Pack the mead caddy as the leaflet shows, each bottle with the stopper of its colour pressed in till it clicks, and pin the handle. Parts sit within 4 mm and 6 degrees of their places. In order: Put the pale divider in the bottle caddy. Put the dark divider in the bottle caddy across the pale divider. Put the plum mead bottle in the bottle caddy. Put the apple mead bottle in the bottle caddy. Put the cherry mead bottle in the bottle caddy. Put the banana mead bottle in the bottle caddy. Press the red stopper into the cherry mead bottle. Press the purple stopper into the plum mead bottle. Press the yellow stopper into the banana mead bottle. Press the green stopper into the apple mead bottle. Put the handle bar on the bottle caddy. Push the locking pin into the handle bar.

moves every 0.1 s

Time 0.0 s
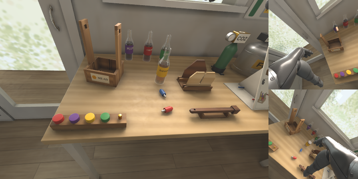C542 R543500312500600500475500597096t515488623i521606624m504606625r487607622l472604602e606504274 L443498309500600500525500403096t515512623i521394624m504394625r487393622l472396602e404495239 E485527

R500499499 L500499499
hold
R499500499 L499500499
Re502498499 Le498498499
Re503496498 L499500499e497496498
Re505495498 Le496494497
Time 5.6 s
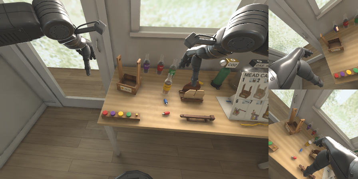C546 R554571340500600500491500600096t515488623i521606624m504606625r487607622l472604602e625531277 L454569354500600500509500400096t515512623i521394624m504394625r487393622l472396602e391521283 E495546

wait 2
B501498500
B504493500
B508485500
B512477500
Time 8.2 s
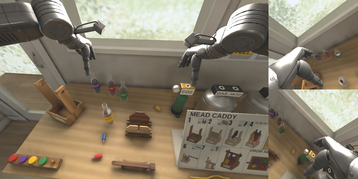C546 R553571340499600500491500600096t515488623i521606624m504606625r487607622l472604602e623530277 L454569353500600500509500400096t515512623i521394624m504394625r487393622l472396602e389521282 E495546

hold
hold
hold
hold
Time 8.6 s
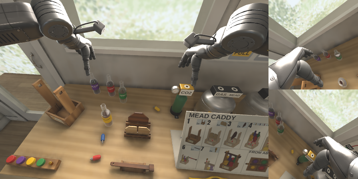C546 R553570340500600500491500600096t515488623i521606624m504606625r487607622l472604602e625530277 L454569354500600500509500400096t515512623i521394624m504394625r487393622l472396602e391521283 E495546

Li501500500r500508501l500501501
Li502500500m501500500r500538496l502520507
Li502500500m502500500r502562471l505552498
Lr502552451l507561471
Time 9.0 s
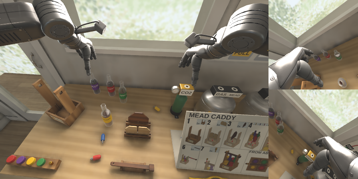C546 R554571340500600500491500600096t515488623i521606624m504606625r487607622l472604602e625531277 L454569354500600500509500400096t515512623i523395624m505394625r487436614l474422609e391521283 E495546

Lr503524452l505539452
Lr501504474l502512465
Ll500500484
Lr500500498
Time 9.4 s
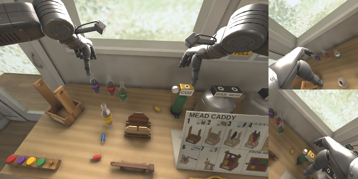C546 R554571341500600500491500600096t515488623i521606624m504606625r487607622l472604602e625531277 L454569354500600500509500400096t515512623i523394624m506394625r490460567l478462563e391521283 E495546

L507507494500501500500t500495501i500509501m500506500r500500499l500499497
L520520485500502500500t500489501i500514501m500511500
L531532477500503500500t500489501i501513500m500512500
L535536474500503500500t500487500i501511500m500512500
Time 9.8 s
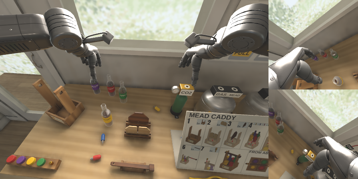C546 R554571340500600500491500600096t515488623i521606624m504606625r487607622l472604602e625531277 L460574350500600500507500400085t515504624i523406625m506402625r490460566l478461560e393522286 E495546

L535535475500503500500t500488500i500512500m500512500e517505517
L535535475500503500500t500488500i500513500m500512500e520506519
L534535475500503500500t500488500i500512500m500512500e522507520
L534536475500503500500t500489500i500512500m500512500
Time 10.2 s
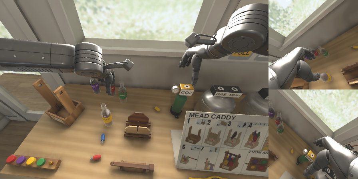C546 R554571340500600500491500600096t515488623i521606624m504606625r487607622l472604602e625531277 L474589340500600500503500400055t515489624i524422625m506418625r490460566l478461560e401525294 E495546

L534535475500504500500t500490500i500510500m500512500
L534535475500504499500t500491500i500505500m500510500
L534535475500503499500t500492500i500503500m501505500
L534535475500503500500t500497500m501503500e538519521
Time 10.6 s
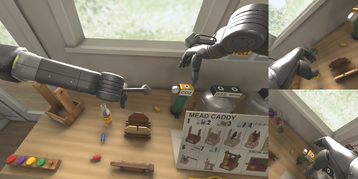C546 R554571340500600500491500600096t515488623i521606624m504606625r487607622l472604602e625531277 L488604331500600500498500400030t515477624i524432625m506432625r490460566l478461560e414532303 E495546

L534535475501503500500t500501500m500501500e541520519
L534535475501503500500t500495499i500503499m500504499r500500499l501500499e541523517
L531535477500503499500t500498500i499500500m500501500r500499500l501500500e538527513
L525535480500503500500t500496499i500502499m500502499r500500499l500500499e535529509
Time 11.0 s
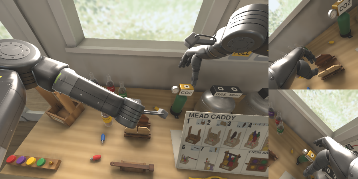C546 R553571340500600500491500600096t515488623i521606624m504606625r487607622l472604602e624531277 L504621320500600500493500400022t515472624i524435625m507435625r490460566l479461559e430542310 E495546

L517532486t500501500i500499500m500498500r500500501l500501500e527525506
L508524492l500501500
L502514498l500500501
hold
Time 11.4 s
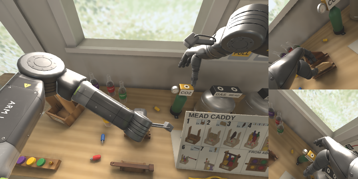C546 R553571340500600500491500600096t515488623i521606624m504606625r487607622l472604602e624531277 L509632316500600500492500400024t515473624i524434625m507433625r490460566l479462560e438550311 E495546

L499501499
hold
hold
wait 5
L499498499
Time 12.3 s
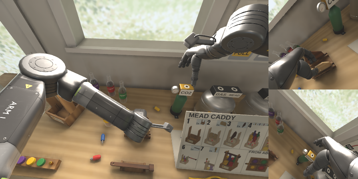C546 R553571340500600500491500600096t515488623i521606624m504606625r487607622l472604602e624531277 L509632316500600500492500400024t515473624i524434625m507433625r490460567l478461560e438551311 E495546

hold
L499498499
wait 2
L500510499500501499500e498514500
L500520499t500498500i500501500m500502500e496530499
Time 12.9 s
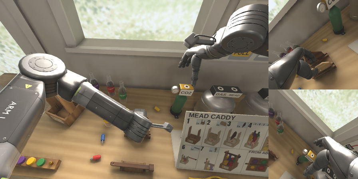C546 R553571340500600500491500600096t515488623i521606624m504606625r487607622l472604602e624531277 L509633316500600500491500400024t515473624i524434625m507433625r490460567l478461560e437552312 E495546

L499523498i500500501m500501500r500500499l501500499e495536498
L499517499t500494499i500502500m500503499r500500497l501500497e494531497
L499510499t500501500i500499500m500500501r500500499l500500499e496519498
Lt500497500i500502500m500502500e499507499
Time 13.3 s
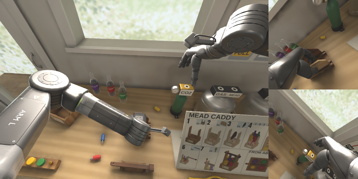C546 R553571340500600500491500600096t515488623i521606624m504606625r487607622l472604602e624531277 L509641316500600500491500400019t515469624i524435625m507436624r490460565l479461558e435564310 E495546

Lt500501501i500501500m500501501r500500501l500500501
Lt500498500m500501500
Lt500500501i500502500m500502500r500500501
Lt500496500i500504500m500505500
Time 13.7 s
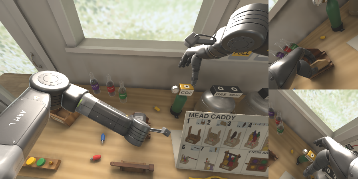C546 R553571340500600500491500600096t515488623i521606624m504606625r487607622l472604602e624531277 L509641316500600500491500400017t515469625i524437625m507437625r490460566l479461559e435564311 E495546

Lt500496500i500505500m500505500
Lt500495500i500505500m500505500
Lt500496500i500505500m500505500
Lt500496500i500505500m500505500
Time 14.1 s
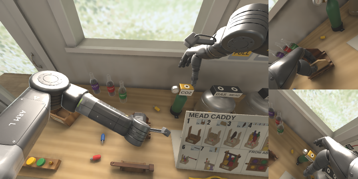C546 R553571340500600500491500600096t515488623i521606624m504606625r487607622l472604602e624531277 L509641316500600500491500400005t515463625i524443625m507444626r490460566l479461559e435564311 E495546

Lt500495500i500505500m500506500
Lt499500500i500505500m500501500
Lt500496498i500501499m500502498r500500499
Lt501491496i499502498m499503497r500500497l500499498
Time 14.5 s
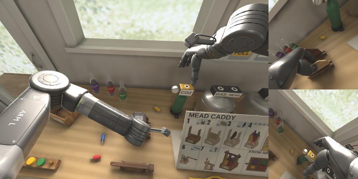C546 R553571340500600500491500600096t515488623i521606624m504606625r487607622l472604602e624531277 L509641316500600500491500400003t515464625i524447626m507446626r490460566l479461559e435564311 E495546

Lt501489496m499504498l501500497
Li499503499r500500497l501499497
Lt501492498i499504499r500500497l501499498
Lr500500497l500500498
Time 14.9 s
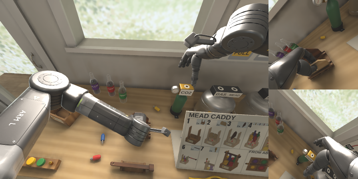C546 R553571340500600500491500600096t515488623i521606624m504606625r487607622l472604602e624531277 L509641316500600500491500400001t515462624i524445625m506446625r490460562l479460556e435564311 E495546

Lr500500497l500500498
hold
Lr500499497l500499498
L499491499
L499477499
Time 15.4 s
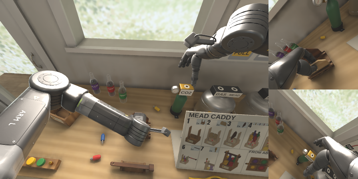C546 R553571340500600500491500600096t515488623i521606624m504606625r487607622l472604602e624531277 L509640316500600500491500400001t515462624i524446625m506446625r490459558l479459553e435563311 E495546

L497463500r499499498l500499498
L494454500500501500500e490471500
L490449500500502500500e484464499
L486446501500502500500r500498499e478462496
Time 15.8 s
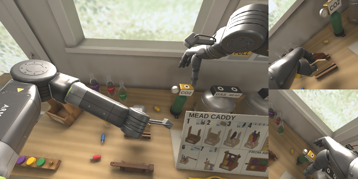C546 R553571340500600500491500600096t515488623i521606624m504606625r487607622l472604602e624531277 L507623316501600500489500401001t515462624i524446625m506446625r490458556l478458551e430553311 E495546

L483445501500503500500e475463492
L482443501500503500500e474462489
L483445500499503500500e473467487
L484442501500503500500e474467485
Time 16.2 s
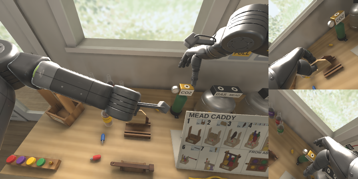C546 R553571340500600500491500600096t515488623i521606624m504606625r487607622l472604602e624531277 L501600317501600500486500401001t515462624i524446625m506446625r490457556l478458551e419538306 E495546

L482445502500503501500e474470483
L479446502500503500500e472472479
L473449502500505500500
L466454503500506500500
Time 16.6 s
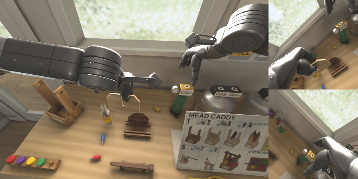C546 R554571340500600500491500600096t515488623i521606624m504606625r487607622l472604602e624531277 L492578318501600501480501402001t515462624i524446625m506446625r490457556l478458551e407526298 E495546

L457463504499508500500
L450473506499509500500
L446483506500510500500
L443492506500510500500
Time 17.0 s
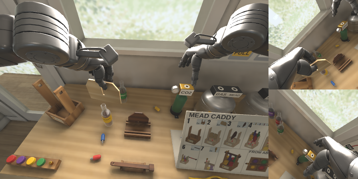C546 R554571341500600500491500600096t515488623i521606624m504606625r487607622l472604602e625531277 L476567321501600500470500405001t515462624i524446625m506446625r490457556l478458551e387529284 E495546

L444497506500510500500e459521456
L447499506500509500500
L456499505500508501500
L468500504500506501500
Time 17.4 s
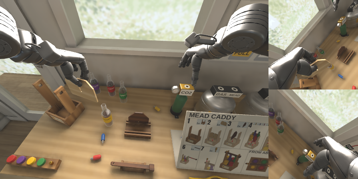C546 R554571341500600500491500600096t515488623i521606624m504606625r487607622l472604602e625531277 L455566323501600500458500409001t515462624i524446625m506446625r490457556l478458551e373538267 E495546

L483499502
L493499501500501500500
L499499500
hold
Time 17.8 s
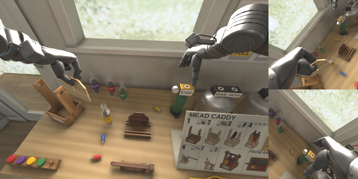C546 R554571341500600500491500600096t515488623i521606624m504606625r487607622l472604602e625531277 L448566324501600500454500411001t515462624i524446625m506446625r490457556l478458551e371540264 E495546

hold
hold
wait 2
L501499499
hold
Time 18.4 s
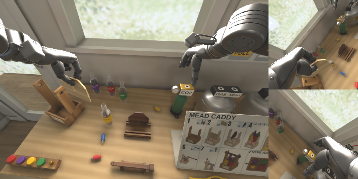C546 R554571341500600500491500600096t515488623i521606624m504606625r487607622l472604602e625531277 L448566324501600500454500411001t515462624i524446625m506446625r490457556l478458551e371540264 E495546

hold
Lt500492497
hold
hold
L478499502500504500500
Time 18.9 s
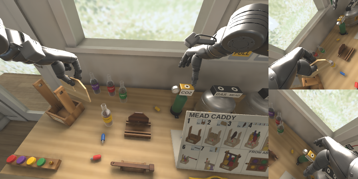C546 R554571341500600500491500600096t515488623i521606624m504606625r487607622l472604602e625531277 L448566324501600500454500411001t515462624i524446625m506446625r490457556l478458551e371539264 E495546

L455499505500508500500
L442500507501510500500
L442501506501510500500
L443505506500510500500
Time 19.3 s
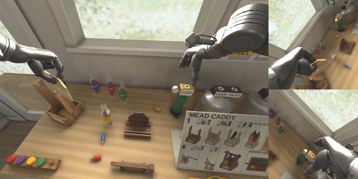C546 R554571341500600500491500600096t515488623i521606624m504606625r487607622l472604602e625531277 L428567327501600500443501418001t515462624i524446625m506446625r490457556l478458551e366545252 E495546

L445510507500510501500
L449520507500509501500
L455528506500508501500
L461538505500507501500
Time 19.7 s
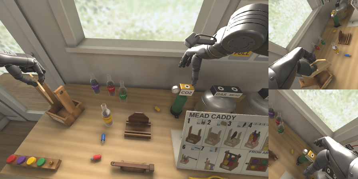C546 R554571341500600500491500600096t515488623i521606624m504606625r487607622l472604602e625531277 L409572329500600500434500425001t515462624i524446625m506446625r490457556l478458551e364550244 E495546

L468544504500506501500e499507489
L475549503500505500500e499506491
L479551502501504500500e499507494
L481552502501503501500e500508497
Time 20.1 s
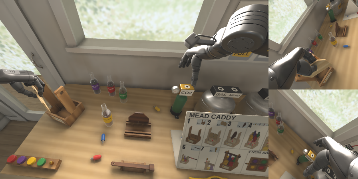C546 R554571341500600500491500600096t515488623i521606624m504606625r487607622l472604602e625531277 L397591331500600500428500430001t515462624i524446625m506446625r490457556l478458551e364553241 E495546

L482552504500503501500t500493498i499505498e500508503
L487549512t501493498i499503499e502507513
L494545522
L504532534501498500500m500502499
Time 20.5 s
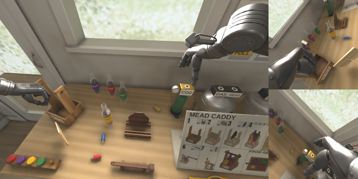C546 R554570341500600500491500600096t515488623i521606624m504606625r487607622l472604602e625531278 L390612335500600500426500433000t515457623i523448625m506448624r490457556l478458551e364556246 E495546

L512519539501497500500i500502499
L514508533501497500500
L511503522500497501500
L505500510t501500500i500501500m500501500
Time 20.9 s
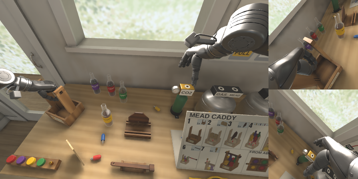C546 R554571340500600500491500600096t515488623i521606624m504606625r487607622l472604602e625531277 L394620348500600500428500430000t515457623i523448625m506448624r490457556l478458551e368559258 E495546

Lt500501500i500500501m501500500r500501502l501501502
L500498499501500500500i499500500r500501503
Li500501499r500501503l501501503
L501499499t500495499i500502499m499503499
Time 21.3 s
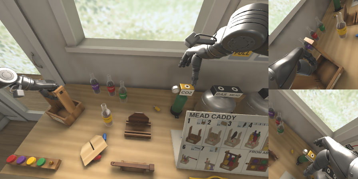C546 R554570341500600500491500600096t515488623i521606624m504606625r487607622l472604602e625531277 L394620350500600500429500429000t515459623i523448625m507448625r490458558l479459553e368559259 E495546

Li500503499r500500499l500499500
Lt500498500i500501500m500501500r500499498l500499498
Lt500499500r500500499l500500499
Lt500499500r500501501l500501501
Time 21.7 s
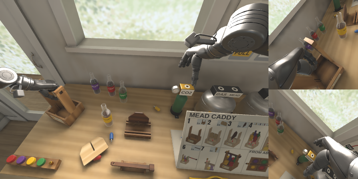C546 R554571341500600500491500600096t515488623i521606624m504606625r487607622l472604602e625531277 L394620350500600500429500429000t515458623i524448625m507449625r490458558l478459552e368559259 E495546

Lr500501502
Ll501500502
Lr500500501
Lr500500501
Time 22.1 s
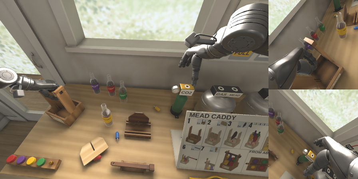C546 R554571341500600500491500600096t515488623i521606624m504606625r487607622l472604602e625531277 L394620350500600500429500429000t515458624i524448625m507449625r490459560l479459554e368559259 E495546

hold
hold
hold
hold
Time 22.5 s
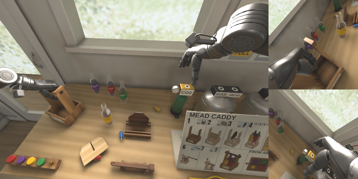C546 R554571341500600500491500600096t515488623i521606624m504606625r487607622l472604602e625531277 L394620350500600500429500429000t515458624i524448625m507449625r490459560l479459555e368559259 E495546

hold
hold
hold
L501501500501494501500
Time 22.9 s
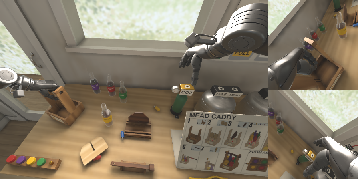C546 R554571341500600500491500600096t515488623i521606624m504606625r487607622l472604602e625531277 L394620350500600500429500429000t515458624i524448625m507449625r490458560l479459555e368559259 E495546

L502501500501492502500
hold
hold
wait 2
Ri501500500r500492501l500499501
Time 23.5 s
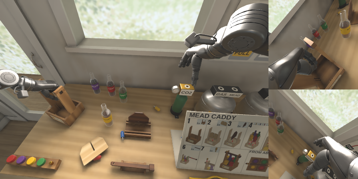C546 R554571341500600500491500600096t515488623i521606624m504606625r487607622l472604602e625531277 L395621350498600501434499425000t515458624i524448625m507449625r490459560l479459555e368559258 E495546

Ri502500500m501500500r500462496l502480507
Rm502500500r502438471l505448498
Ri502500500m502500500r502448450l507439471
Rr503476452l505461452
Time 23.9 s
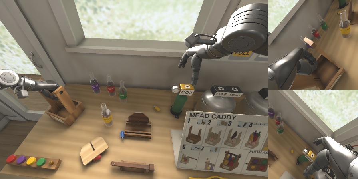C546 R554571341500600500491500600096t515488623i523605624m505606625r488551604l475563606e625531277 L395621350498600501434499425000t515458624i524448625m507449625r490459560l479459555e368559258 E495546

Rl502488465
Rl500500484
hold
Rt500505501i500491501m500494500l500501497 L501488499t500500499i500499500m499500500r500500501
